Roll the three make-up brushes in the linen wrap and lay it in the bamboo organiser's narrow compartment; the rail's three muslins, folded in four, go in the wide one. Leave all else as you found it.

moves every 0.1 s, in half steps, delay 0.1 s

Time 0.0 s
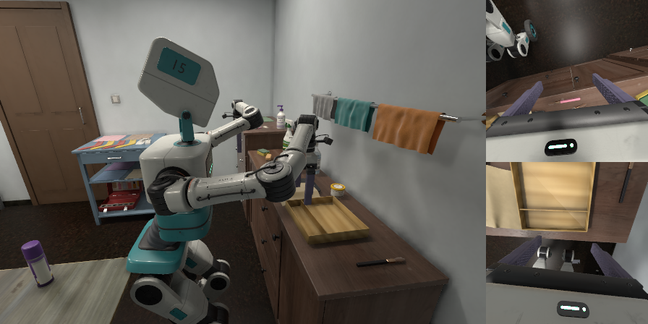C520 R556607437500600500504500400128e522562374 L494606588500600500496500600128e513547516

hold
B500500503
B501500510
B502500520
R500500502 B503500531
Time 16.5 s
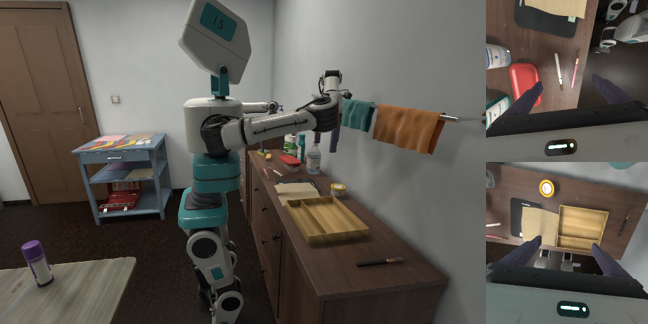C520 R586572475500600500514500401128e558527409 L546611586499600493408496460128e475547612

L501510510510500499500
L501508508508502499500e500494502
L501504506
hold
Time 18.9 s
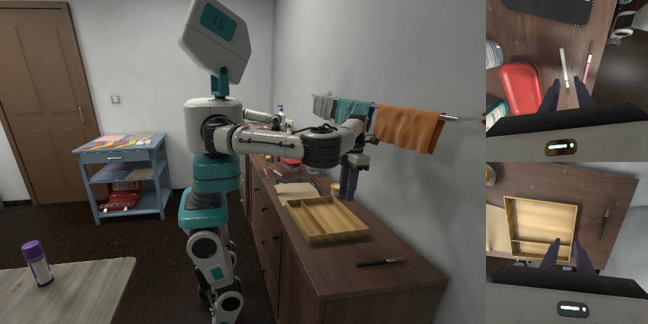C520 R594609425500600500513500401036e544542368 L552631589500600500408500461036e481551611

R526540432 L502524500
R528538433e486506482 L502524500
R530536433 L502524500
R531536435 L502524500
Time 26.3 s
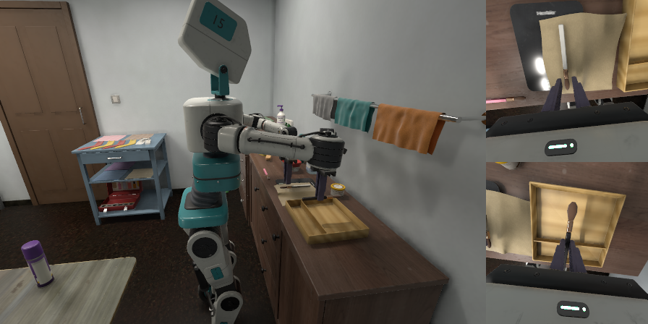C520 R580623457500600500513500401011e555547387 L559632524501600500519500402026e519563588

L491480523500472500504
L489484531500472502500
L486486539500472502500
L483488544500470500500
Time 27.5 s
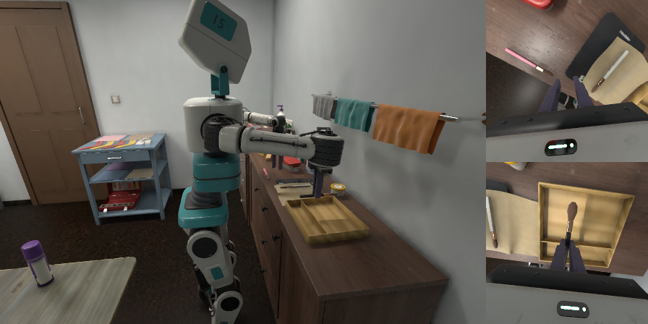C520 R578623466499600500513500401011e557548394 L548625554501600500576499436034e493556606

R490502553500500498500 L485502541500472500500
R490502553 L483504540500470502500
R488502551 L483506542500470502500
R488502551 L483508542500470500500
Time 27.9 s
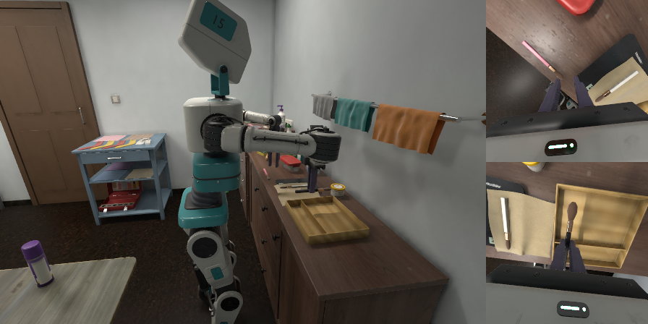C520 R575623478500600500513500401011e559549405 L544626563500600499589500454034e485554610

R490502553 L483510542500470500500
R490502553 L483512540502472500500
R488502553 L483514540500472500500
R488502551 L484516538500470500500
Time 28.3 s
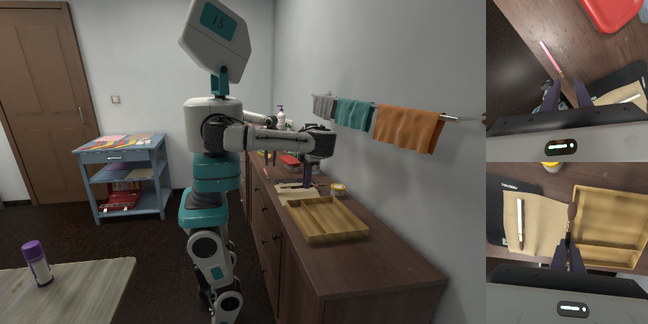C520 R573624489500600500513500401011e560549416 L540629572500600499597499476034e476552612

R490502551 L486518535500470500500
R490504553 L489518531500472500500
R490506553 L489520527500472500500
R490508551 L492522521500472500500
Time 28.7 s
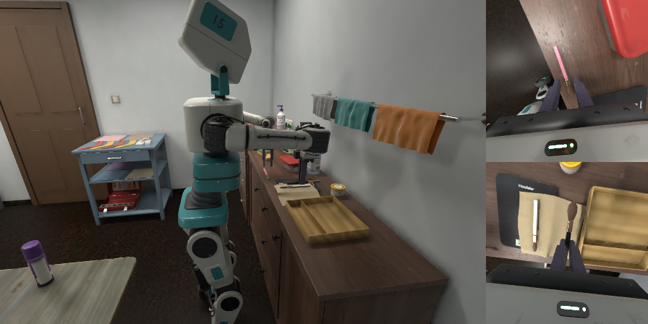C520 R571625501500600500513500401011e559550428 L538633579501600499600499498034e471550612

R488510549 L492528515500474500500
R488514549 L495546509502484500500
R490516549 L497562508
R493522547 L499554506500500500500
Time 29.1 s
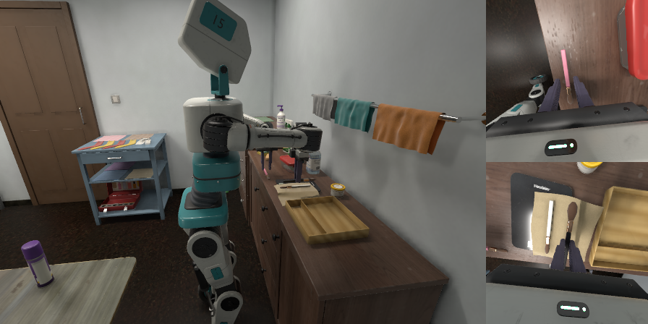C520 R568628512500600500513500401011e556552439 L537643582500600500599500511034e471552612

R493530542 L500536502
R495540528 L500516500
R498546514 L500504500
R499538506
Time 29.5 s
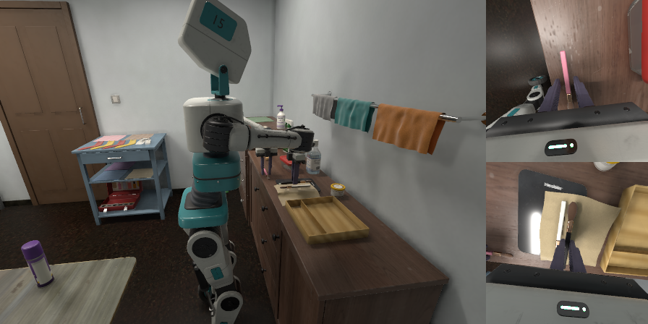C520 R567636519500600500513500401011e553557446 L536648582500600500599500511034e472554612

R500524502
R500512500
R500504500
hold
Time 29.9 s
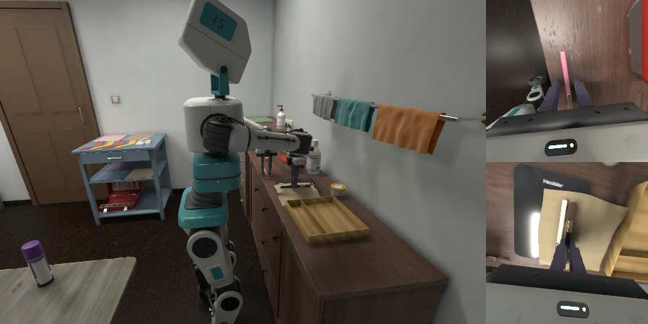C520 R567640519500600500513500401011e552559447 L536648582500600500599500511034e472554612

hold
R500500500500500500513 L500500500500500500496
hold
L500500500500500500496
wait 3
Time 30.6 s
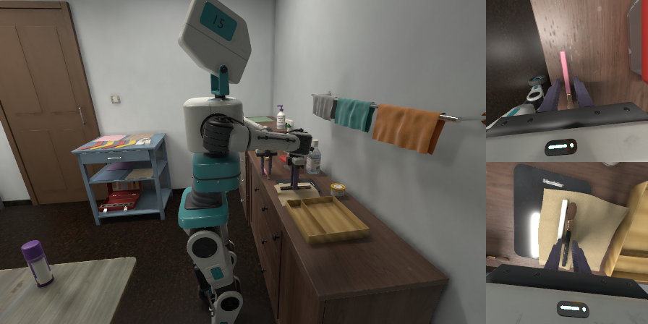C520 R567640519500600500513500401024e552559447 L536648582500600500599500511033e472554612

hold
L500500500500500500496
hold
L500500500500500500496
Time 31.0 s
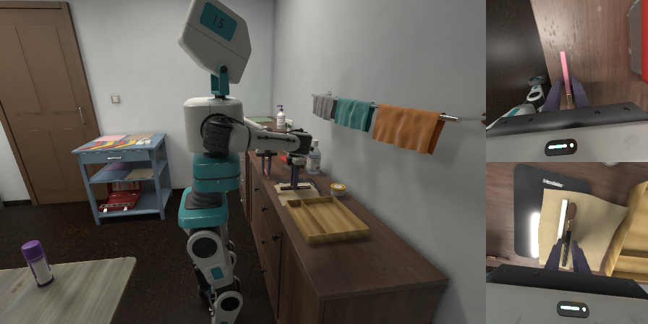C520 R567640519500600500513500401024e552559447 L536648582500600500599500511026e472554612

hold
L500500500500500500496
hold
L500500500500500500496
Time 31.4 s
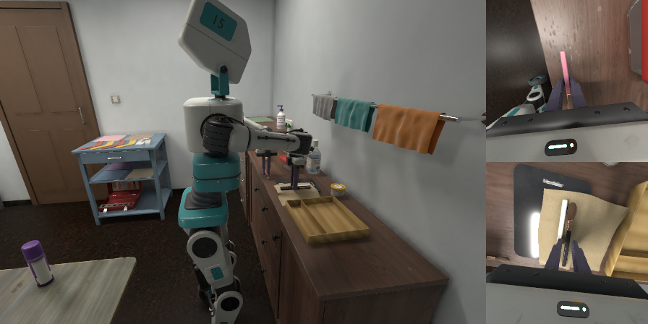C520 R567640519500600500513500401024e552559447 L536648582500600500599500511018e472554612

hold
L500500500500500500496
hold
L500500500500500500497
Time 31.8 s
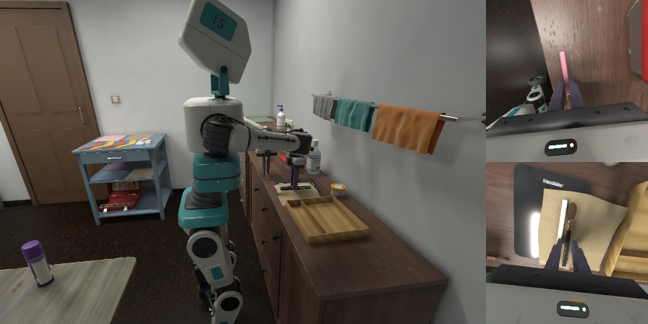C520 R567640519500600500513500401024e552559447 L536648582500600500599500511011e472554612

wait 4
R500478498 L500480500
R501458494500500500503 L500458500
R502446482 L502442496500502500500
R504444468500500502504 L502440496500506500500
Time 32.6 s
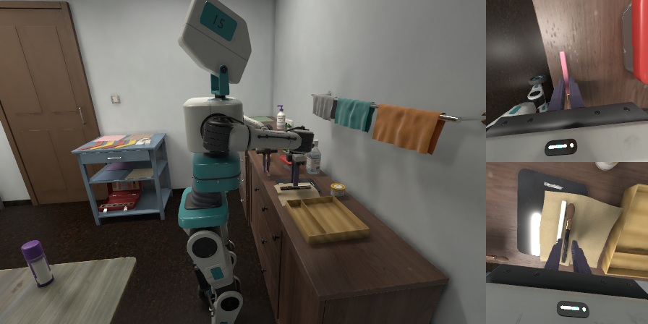C520 R567632517501600500513500401024e554554444 L537640582501600500599499510011e471551612

R509450453 L505452492500514500500
R510462443 L508470487500522502500
R511472435 L514478479500528502500
R512480431 L519480474500528500500
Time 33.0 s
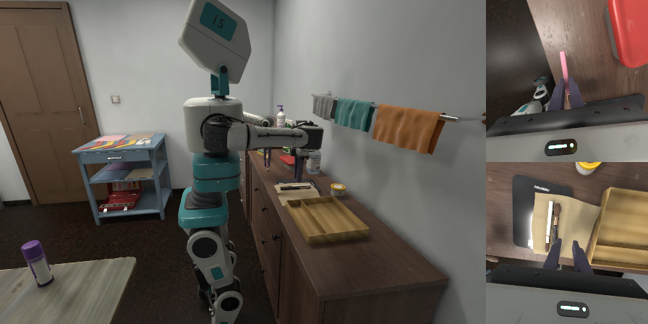C520 R570623505500600500513500401028e559549431 L539632579500600500600500495011e472551612

R510486431 L522480468500528500500
R510488431500500500503 L522482464500528500500e537502496
R510494429 L526484463500528500500e541502494
R510500427 L529484459500528500500
